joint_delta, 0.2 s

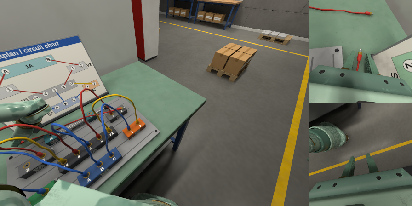R joints 136 90 -120 129 137 -120 31, 331 -397 178, 1 1 -100, 75 -66 0, 34. L joints 8 93 -38 105 -164 116 111, 223 648 29, -44 61 -66, 82 58 0, 32. Torso joints 341. Base. Head 12 47. Camera 143 17 496, 66 14 -74, 21 -98 0

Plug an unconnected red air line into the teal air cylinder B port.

R497500504500501499501500 L413500580497500499510500 B500500500 E500500
